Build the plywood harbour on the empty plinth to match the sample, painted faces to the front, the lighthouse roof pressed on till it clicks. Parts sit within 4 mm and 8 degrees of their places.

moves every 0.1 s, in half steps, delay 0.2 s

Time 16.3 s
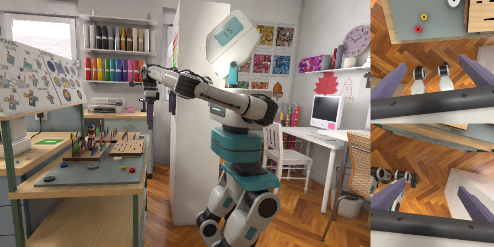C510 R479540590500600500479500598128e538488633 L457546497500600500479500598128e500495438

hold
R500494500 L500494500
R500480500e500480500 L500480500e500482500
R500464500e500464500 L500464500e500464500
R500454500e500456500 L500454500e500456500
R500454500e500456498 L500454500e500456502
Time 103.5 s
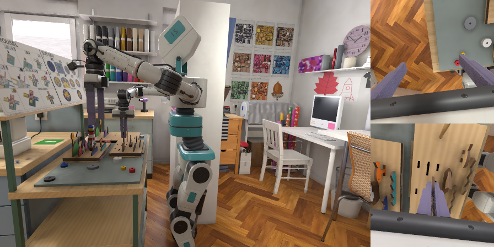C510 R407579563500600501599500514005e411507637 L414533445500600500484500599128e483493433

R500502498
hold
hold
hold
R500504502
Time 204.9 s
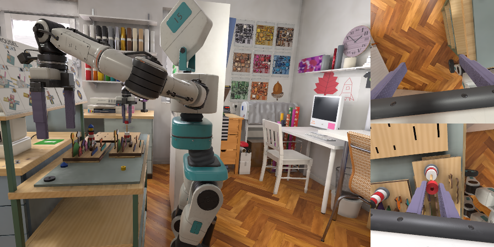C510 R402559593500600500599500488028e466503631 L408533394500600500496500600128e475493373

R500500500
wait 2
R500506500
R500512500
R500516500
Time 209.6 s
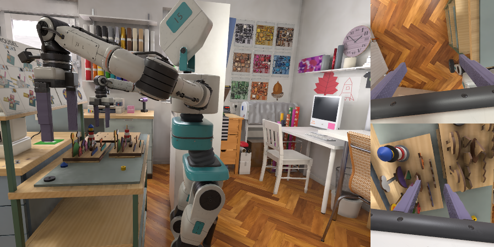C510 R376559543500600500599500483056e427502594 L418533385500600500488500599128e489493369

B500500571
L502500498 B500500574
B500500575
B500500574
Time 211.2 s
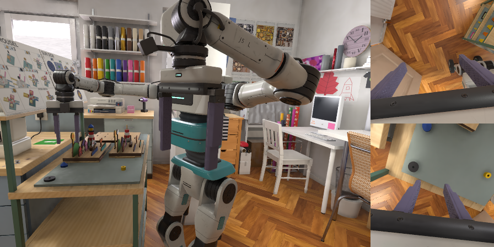C510 R377559459500600500592500539056e392502532 L499533349500600500435500576128e564493374

R490516499
R480534495
R469556492
R457572488
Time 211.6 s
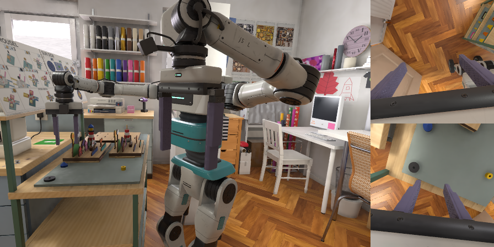C510 R375562459500600500592500540056e392503531 L499533349500600500435500576128e564493374

R451582487
R451584487
R453582487
R457576488500502502500
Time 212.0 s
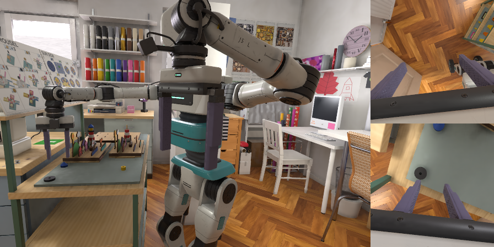C510 R365580456501600500592499540056e394510525 L499533349500600500435500576128e564493374

R471560492
R484542496
R492522499
hold
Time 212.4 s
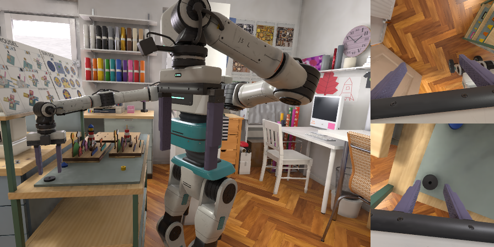C510 R358593454500600501592499539056e396516518 L499533349500600500435500576128e564493374

hold
hold
hold
hold
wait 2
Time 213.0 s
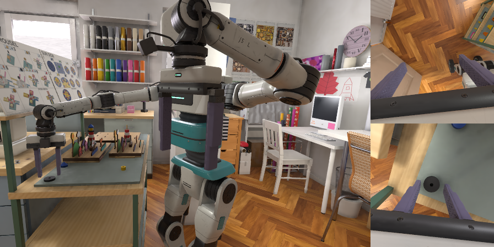C510 R358594454500600500592500539056e396517518 L499533349500600500435500576128e564493374

R500500502
hold
R500500500
hold
R500504500
R498514500
R498520498
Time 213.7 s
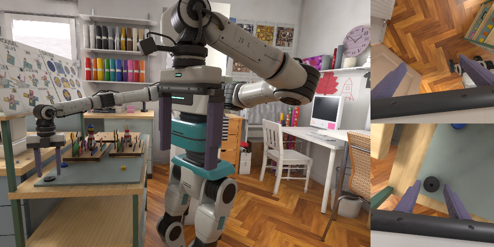C510 R358594454500600500592500539056e396517518 L499533349500600500435500576128e564493374

R498520498
R498514500
hold
hold
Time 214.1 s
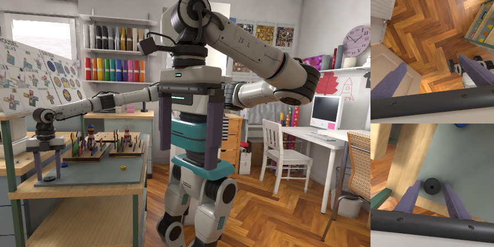C510 R358598454500600500592500539056e397519517 L499533349500600500435500576128e564493374

R500498500500500500460
R500500500500500500460
R500500500500500500460
hold
R500500500500500500462
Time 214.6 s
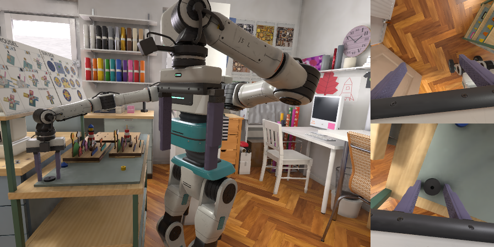C510 R358598454500600500592500539038e397519517 L499533349500600500435500576128e564493374

hold
R500498500
R500486500
R502472502
R505460519500498500500
R512452542500494500500
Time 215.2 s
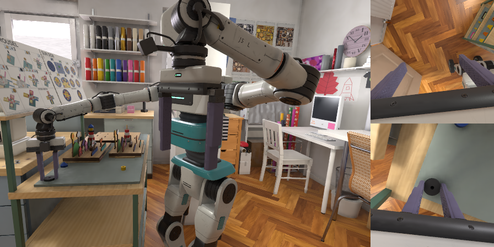C510 R358596454500600500592500539038e396517518 L499533349500600500435500576128e564493374

R518444561498492498500
R522436574500492498500
R525434578500490498500
R525432578500490498500
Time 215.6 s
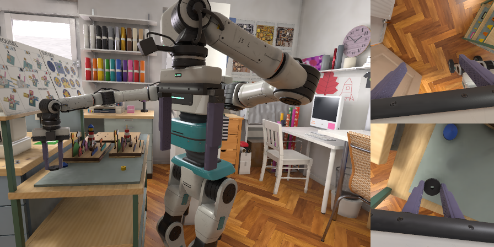C510 R361585464499600499590501543038e392512535 L499533349500600500435500576128e564493374

R525434578503490496500
R523434578503490496500
R523434578502492498500
R524438574502492498500
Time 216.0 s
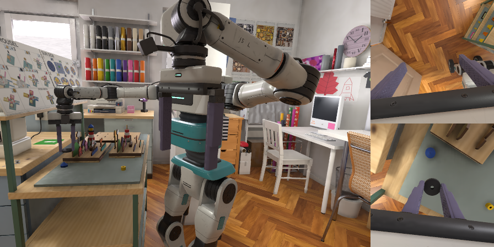C510 R366570481499600500587501550038e393506554 L499533349500600500435500576128e564493374

R518452557500492498500
R511468538
R505484519502498498500
hold
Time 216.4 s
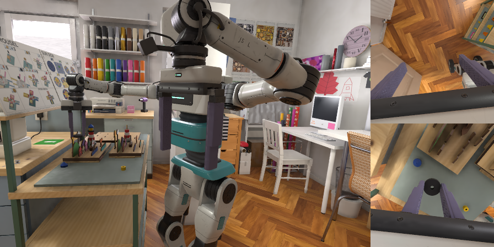C510 R370558495499600499584501554038e396503566 L499533349500600500435500576128e564493374

hold
hold
B500500499
B500500493
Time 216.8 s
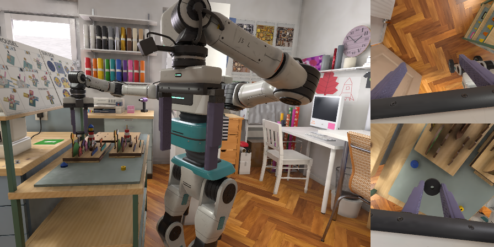C510 R371557497500600500584500555038e396503566 L499533349500600500435500576128e564493374

B500500483
R500500500 B500500471
R500500502 L498500502 B500500459
L496500501 B500500449
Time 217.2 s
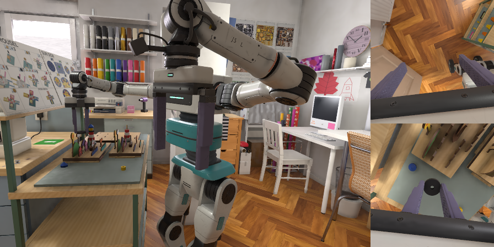C510 R371557504500600500586500551038e399503572 L492533350500600500439500579128e558493372

R500500502 B500500441
R500500502 B500500434
B500500428
B500500425
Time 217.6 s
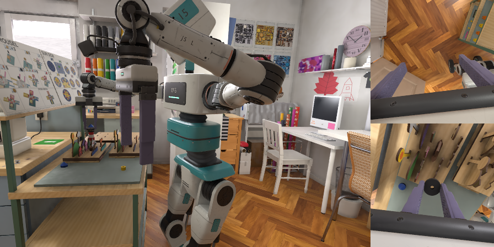C510 R373557530500600500594500535038e414503592 L465533358500600500454500589128e534493367

B500500424
B500500425
R502500500 B500500429
B500500434
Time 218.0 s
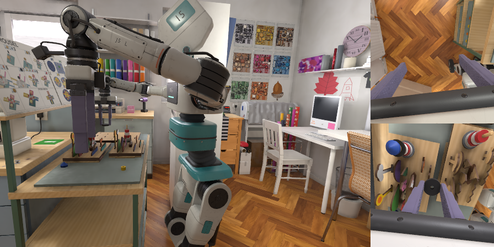C510 R383557563500600500599500512038e437503614 L432533374500600500476500597128e502493367

R500500500 B500500440
B500500448
B500500459
R500500498 B500500470
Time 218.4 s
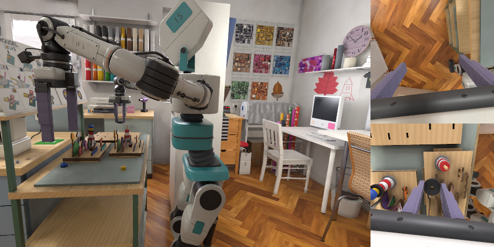C510 R397557587500600500600500493038e459503627 L410533392500600500494500600128e477493372

L500500498 B500500482
R498500498 L502500498 B500500493
L503500496
hold
